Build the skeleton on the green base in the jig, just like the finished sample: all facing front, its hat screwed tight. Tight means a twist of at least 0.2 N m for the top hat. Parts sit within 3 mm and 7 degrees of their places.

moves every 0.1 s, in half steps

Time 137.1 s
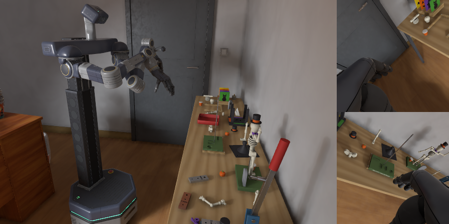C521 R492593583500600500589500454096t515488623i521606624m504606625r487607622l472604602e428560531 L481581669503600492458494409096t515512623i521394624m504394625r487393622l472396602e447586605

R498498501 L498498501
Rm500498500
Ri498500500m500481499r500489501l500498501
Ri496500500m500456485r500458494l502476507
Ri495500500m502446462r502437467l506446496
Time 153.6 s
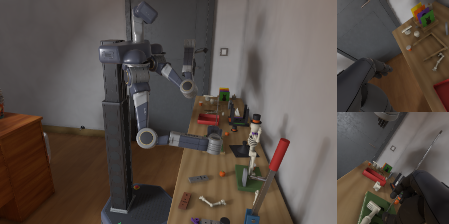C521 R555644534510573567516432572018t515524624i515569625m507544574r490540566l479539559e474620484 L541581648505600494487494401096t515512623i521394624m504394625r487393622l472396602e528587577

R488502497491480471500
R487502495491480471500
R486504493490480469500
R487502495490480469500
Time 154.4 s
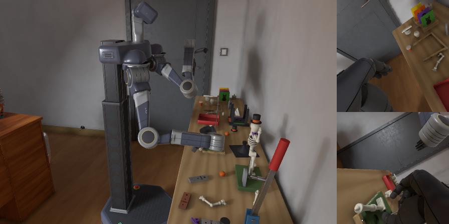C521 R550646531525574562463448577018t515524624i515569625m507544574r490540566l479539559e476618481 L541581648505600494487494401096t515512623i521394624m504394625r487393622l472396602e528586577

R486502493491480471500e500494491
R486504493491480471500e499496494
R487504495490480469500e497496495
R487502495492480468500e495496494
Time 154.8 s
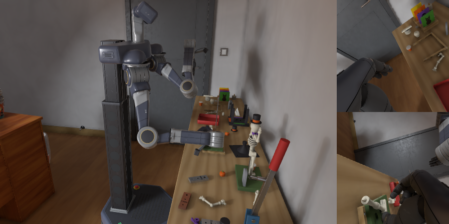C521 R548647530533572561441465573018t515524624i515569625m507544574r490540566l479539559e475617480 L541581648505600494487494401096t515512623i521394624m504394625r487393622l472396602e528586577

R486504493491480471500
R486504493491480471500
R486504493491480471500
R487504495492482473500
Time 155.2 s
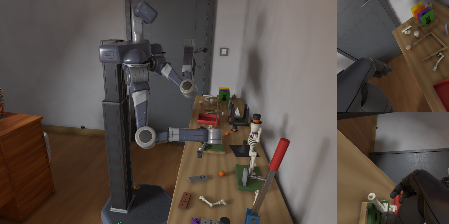C521 R546648528539568562425485564018t515524624i515569625m507544574r490540566l479539559e473617479 L541581648505600494487494401096t515512623i521394624m504394625r487393622l472396602e528587577

R489502496493484475500
R492502497493488481500
R493502499497492488500
R496500500497496495500
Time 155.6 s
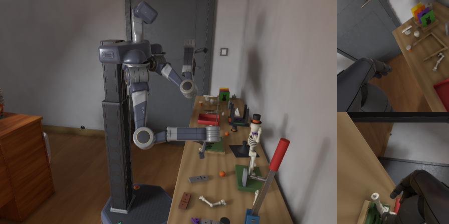C521 R544648527543564563418499557018t515524624i515569625m507544574r490540566l479539559e471617479 L541581648505600494487494401096t515512623i521394624m504394625r487393622l472396602e528587577

hold
hold
R507512515
R514524526
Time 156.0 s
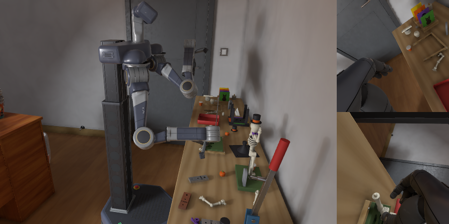C521 R545650528543564563418500557018t515524624i515569625m507544574r490540566l479539559e472617479 L541581648505600494487494401096t515512623i521394624m504394625r487393622l472396602e528587577

R514524526
R512518521
R510516517
R507514515
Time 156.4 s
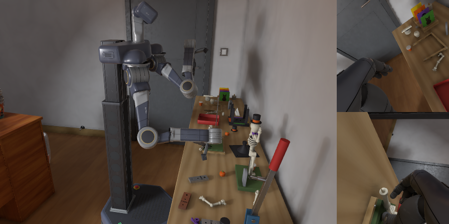C521 R548654533543564563417500556018t515524624i515569625m507544574r490540566l479539559e475618481 L541581648505600494487494401096t515512623i521394624m504394625r487393622l472396602e528587577

hold
R500500504
hold
hold
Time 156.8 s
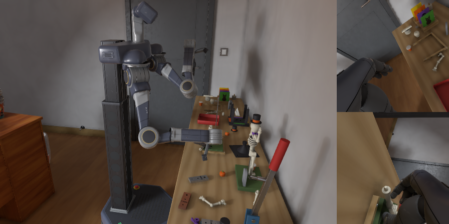C521 R549655534543564563418500557018t515524624i515569625m507544574r490540566l479539559e475618482 L541581648505600494487494401096t515512623i521394624m504394625r487393622l472396602e528587577

R498500501t500505500i500496500
Rt500506500i500495500
R498500501t500506500i500495500
Rt500505500i500495500
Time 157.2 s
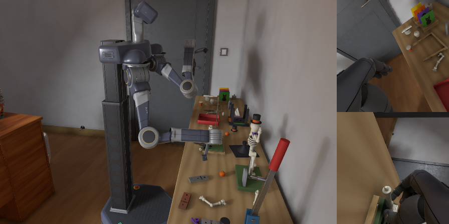C521 R549656534543564563418500557009t515530624i515564625m507544574r490540566l479539559e475618482 L541581648505600494487494401096t515512623i521394624m504394625r487393622l472396602e528587577

Rt500504500i501495500
Rt500504500i501495500
Rt500505500i501495500
Rt500505500i500495500
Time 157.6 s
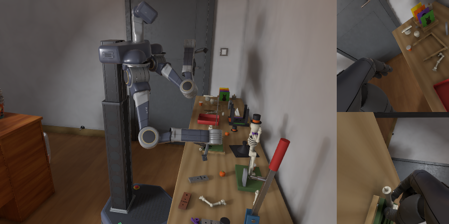C521 R549656534543564563418500557003t515534625i516560626m507544574r490540566l479539559e475618482 L541581648505600494487494401096t515512623i521394624m504394625r487393622l472396602e528587577

R499500503t500504499i500496499
R499496503t501508497i501492497m500500497r500500497l500501498
R496478502i502491497l501500497e502494490
R488460503t502510497i502490497m500500497r500500497l501500497e494494487
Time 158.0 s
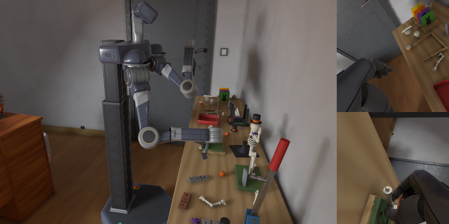C521 R548653534543565563418500557002t515535624i516558626m507544571r490540563l479539557e475618481 L541581648505600494487494401096t515512623i521394624m504394625r487393622l472396602e528587577

R463464506t501510497m500500497r500500497l501500498e471506500
R437480511m500500497r500500497l500500498e446520516
R417492516m500500497r500500497l500500498e425530532
R409498518e417526534
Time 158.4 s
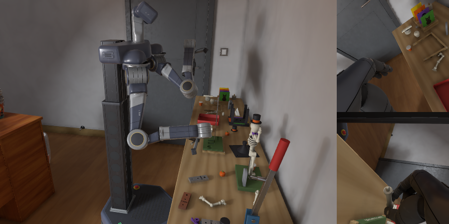C521 R534649536544564563418500557002t515535624i516558626m507544568r490540560l479539554e463622484 L541581648505600494487494401096t515512623i521394624m504394625r487393622l472396602e528587577

R413498518m500500497r500501497l500501498e421508514
R424498517e430490492
R438500513m500500497l500501498e446480478
R451500509m500500497r499501498e460478474
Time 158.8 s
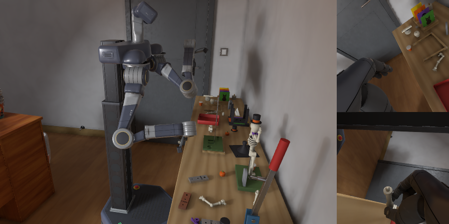C521 R519648540544564563418500557002t515535624i516558626m507544564r490541558l479540552e447621485 L541581648505600494487494401096t515512623i521394624m504394625r487393622l472396602e528587577

R474500505e481486482
R490500502
Rm500501499r500502499l500501499
hold
hold
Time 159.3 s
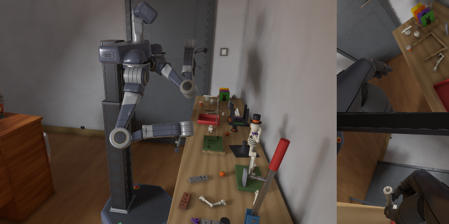C521 R517649540543564563418500557002t515535624i516558626m507545562r490543556l478542551e444619483 L541581648505600494487494401096t515512623i521394624m504394625r487393622l472396602e528587577

hold
R498500501
R500502500
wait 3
B500502501
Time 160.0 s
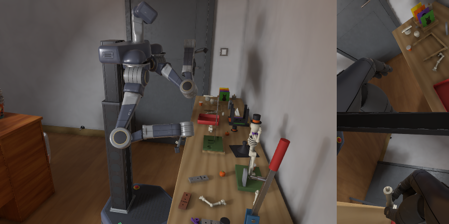C521 R517649540543564563418500557002t515535624i516558626m507545562r490543556l478542551e445619483 L541581648505600494487494401096t515512623i521394624m504394625r487393622l472396602e528587577

B501508504
B502516507
R499498507500500500500t502510498 B503525511
B503533515
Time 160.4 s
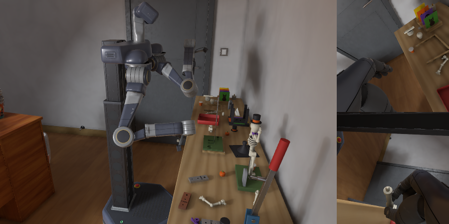C521 R519649547542564564416500555002t515535624i516558626m507545562r490543556l478542551e449619489 L541581655505600494489495401096t515512623i521394624m504394625r487393622l472396602e530587585

B504540519
B505546522
B505552525
B505558527
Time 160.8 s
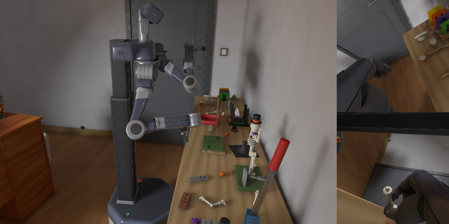C521 R526649572538564567413500549002t516535625i516558626m507545562r490543556l478542551e460619509 L541581681505600494496494400096t515512623i521394624m504394625r487393622l472396602e534587610

B505562529
B506565531
B506567532
B506569532
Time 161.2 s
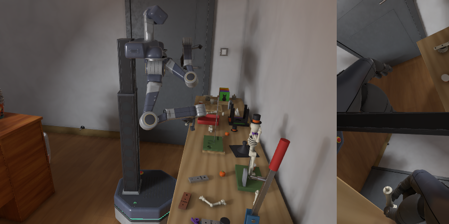C521 R534649607531564570409500541002t516535625i516558626m507545562r490543556l478542551e473619538 L538581718506600495506494400096t515512623i521394624m504394625r487393622l472396602e538587646

B506569532
B506567532
B505565531
B505562529
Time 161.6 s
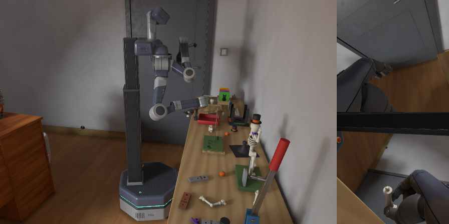C521 R538649645524564573405500531002t516535625i516558626m507545562r490543556l478542551e484619570 L531581756506600495515494401096t515512623i521394624m504394625r487393622l472396602e538587684

B505559527
B505554525
B505548523
B504541520
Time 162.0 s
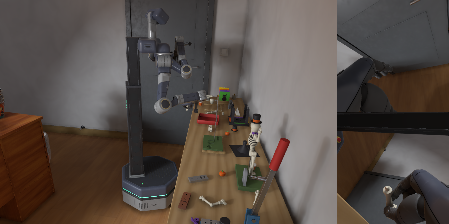C521 R538649676518564574403500524002t516535625i516558626m507545562r490543556l478542551e491619596 L523581786507600495523494403096t515512623i521394624m504394625r487393622l472396602e535586714

B503534516
B503526512
B502518509
B501510505
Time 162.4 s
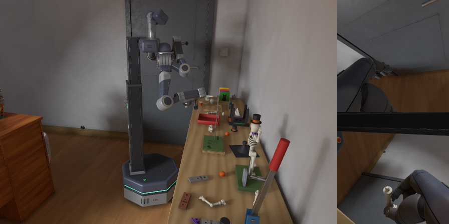C521 R537649691515564575402500520002t516535625i516558626m507545562r490543556l478542551e493619610 L517581800507600496527494404096t515512623i521394624m504394625r487393622l472396602e533586729

hold
hold
hold
hold
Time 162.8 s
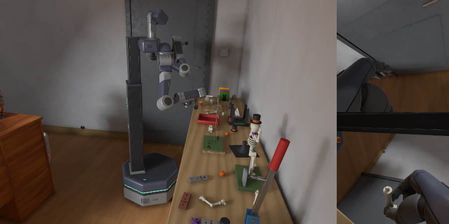C521 R537649691515564575402500520002t516535625i516558626m507545562r490543556l478542551e493619610 L517581800507600496527494404096t515512623i521394624m504394625r487393622l472396602e533587730

hold
R498494472490500502500e515474465
R499488436478500506500e522454442
R499482412470500507500e520448442
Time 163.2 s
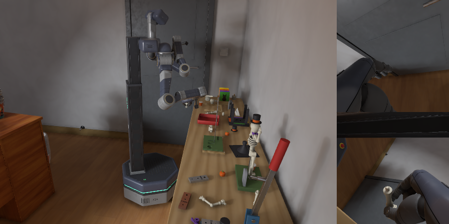C521 R537648684513570570402499520002t516535625i516558626m507545562r490543556l478542551e496614604 L517581801507600496527494404096t515512623i521394624m504394625r487393622l472396602e533587730

R501480403466500507500e523432435
R500482399464498508500e525424434
R500482399465498510500e526414437
R504482399465500510500e529402443
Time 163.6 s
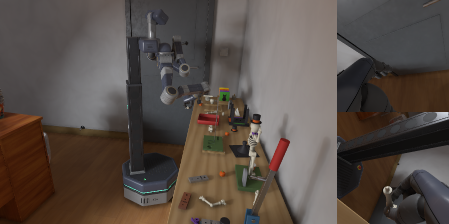C521 R538645661508587549402498519002t516535625i516558626m507545562r490543556l478542551e500598590 L517581800507600496527494404096t515512623i521394624m504394625r487393622l472396602e533587730

R507484400464500508500e527404454
R509486399466498507500e526408466
R511488398467498509500e528412474
R514488401464500508500e528426485
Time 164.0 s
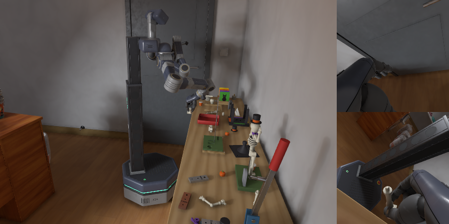C521 R540642637502597524402497519002t516535625i516558626m507545562r490543556l478542551e506577581 L517581800507600496527494404096t515512623i521394624m504394625r487393622l472396602e533587730

R517490402464500508500e533422491
R521492402466500507500e534432498
R523492401466500507500e533456505
R526494402467498509500e532472507
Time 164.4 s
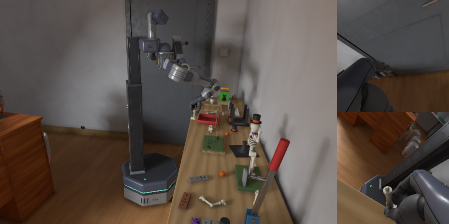C521 R544640614496600498402496520002t516535625i516558626m507545562r490543556l478542551e512563580 L517581801507600496527494404096t515512623i521394624m504394625r487393622l472396602e533587730

R527496402467498509500e535478510
R527496402466500507500e536482512
R528496403466500507500e537486514
R528496403466498507500e538488516
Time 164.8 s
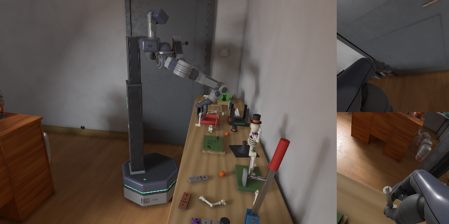C521 R551639591489596473402495521002t516535625i516558626m507545562r490543556l478542551e520558583 L517581800507600496527494404096t515512623i521394624m504394625r487393622l472396602e533586730

R527496402466498507500e542494520
R527496402466498507500
R526498404466498507500
R526498404468498506500
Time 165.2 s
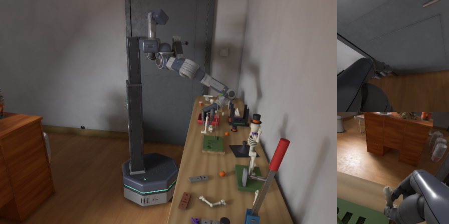C521 R557639567484585450402495521002t516535625i516558626m507545562r490543556l478542551e529559587 L517581800507600496527494404096t515512623i521394624m504394625r487393622l472396602e533586730

R526498409469498505500
R521500422472500506500
R516504440478500506500
R509514463486498502500
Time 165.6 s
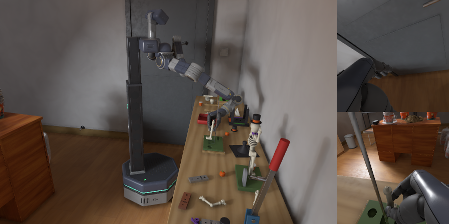C521 R562638550480573434403494523000t512539624i516561626m507545562r490543556l478542551e537566593 L517581801507600496527494404096t515512623i521394624m504394625r487393622l472396602e533586730

R503524479t505505498
R499522489497498499500
hold
Rt507503499i501487496
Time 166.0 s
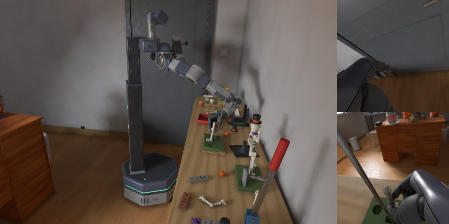C521 R563640548481570431403495522000t512540623i516561627m507545562r490543556l478542551e539569595 L517581801507600496527494404096t515512623i521394624m504394625r487393622l472396602e533587730

hold
hold
R498510492
R497510495
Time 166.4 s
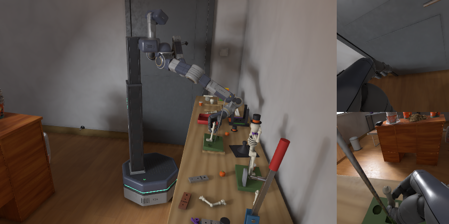C521 R563640548481570431402495521000t512539623i516561626m507545562r490543556l478542551e538569595 L517581801507600496527494404096t515512623i521394624m504394625r487393622l472396602e533587730

R496508495
R495508498
R494506501
R494504501
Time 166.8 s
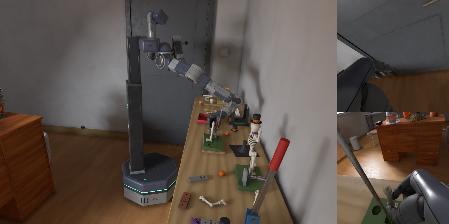C521 R562640548481570431402495521000t512538624i516560626m507545562r490543556l478542551e537568594 L517581801507600496527494404096t515512623i521394624m504394625r487393622l472396602e533587730

R493504503
R492502506
R492500506
R493498508
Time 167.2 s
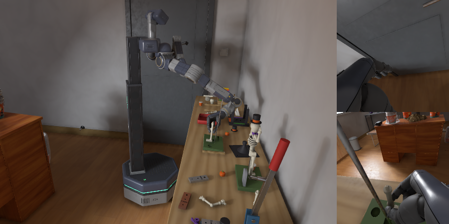C521 R561640549481570431403495522001t515536624i516559626m507545562r490543556l478542551e536567593 L517581800507600496527494404096t515512623i521394624m504394625r487393622l472396602e533587730

R490496511
R489496514
R491496513
R490498511
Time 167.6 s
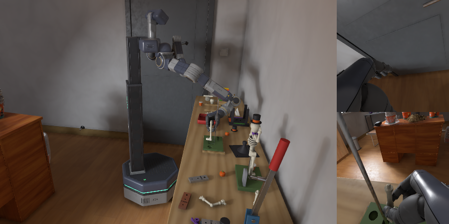C521 R560639551481570431403495522002t518535624i516558626m507545562r490543556l478542551e535566591 L517581800507600496527494404096t515512623i521394624m504394625r487393622l472396602e533586730

R491498509t500508498i501492497m500500501
Rt498505499i500495499m500499502r500500501l500500501
Rm500499503r500499503l501499502
Rm500499504r500499503l501499503
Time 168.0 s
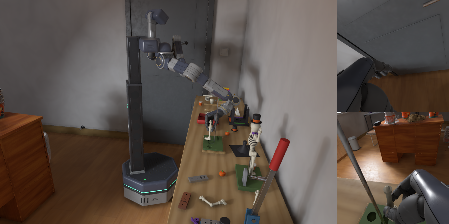C521 R559639551481570431403495522002t516535625i516558626m507544565r490542558l478541552e534565591 L517581800507600496527494404096t515512623i521394624m504394625r487393622l472396602e533586730

Ri501494498r500499503
hold
R497498503
hold
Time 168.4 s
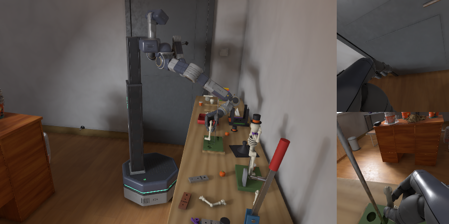C521 R559639552481570432403495522002t516534625i516558626m507544567r490542560l479540554e534565591 L517581800507600496527494404096t515512623i521394624m504394625r487393622l472396602e533586730

hold
hold
R503496507495492504500
R512496512493482510500
R516496517491476513500
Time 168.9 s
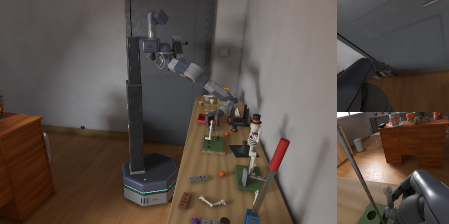C521 R560639553483568429402492515002t516534625i516558626m507544567r490542560l479540554e535565592 L517581800507600496527494404096t515512623i521394624m504394625r487393622l472396602e533586730

R517496518491474513500e524496518
R516496517491474513500
R512498512492480510500
R508510507494486507500
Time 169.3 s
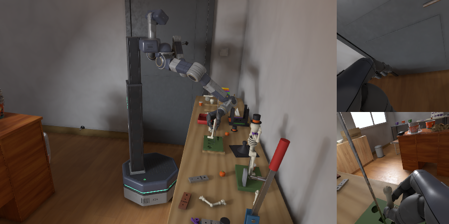C521 R565639556491561422402483498002t516534625i516558626m507544567r490542560l479540554e540565595 L517581801507600496527494404096t515512623i521394624m504394625r487393622l472396602e533586730

R503520505497492503500
R500514504
hold
hold
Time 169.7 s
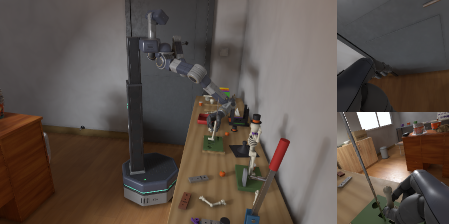C521 R566642556492560421402481495002t516534625i516558626m507544567r490542560l479540554e541568596 L517581800507600496527494404096t515512623i521394624m504394625r487393622l472396602e533586730

hold
R497500499
R497502499
R498504501499500498500t499506498m500500501l500500501
R498504501
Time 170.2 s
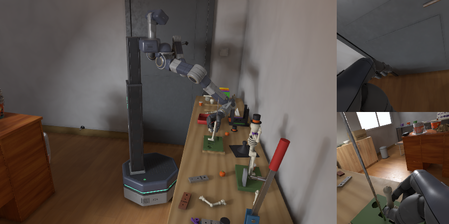C521 R566642556493560421402481495002t515534625i516558626m507544567r490542560l479540554e541568597 L517581800507600496527494404096t515512623i521394624m504394625r487393622l472396602e533586730

R499502503
R502500504
R505498506
R505498506502500499500
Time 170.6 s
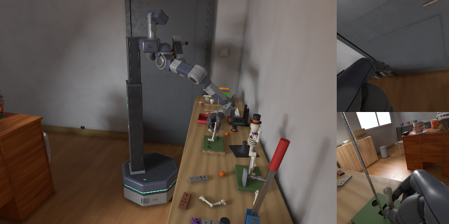C521 R566643556493560420402482495002t515534625i516558626m507544568r490542560l478540555e541569597 L517581800507600496527494404096t515512623i521394624m504394625r487393622l472396602e533586730

R498496501508502494500
R493494494515502489500
R489496490517500488500
R489498490517500488500
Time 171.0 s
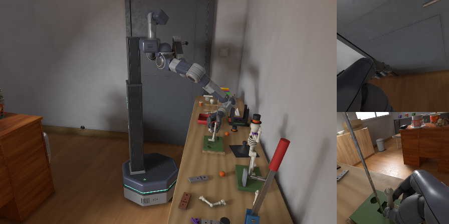C521 R566643555496567426401488494002t514534625i516558626m507544568r490542560l478540555e537565593 L517581800507600496527494404096t515512623i521394624m504394625r487393622l472396602e533586730

R491498491517502488500
R490498492517502488500
R490502492513500490500
R491504495506500495500t501508498i501494498m500500499l501500499
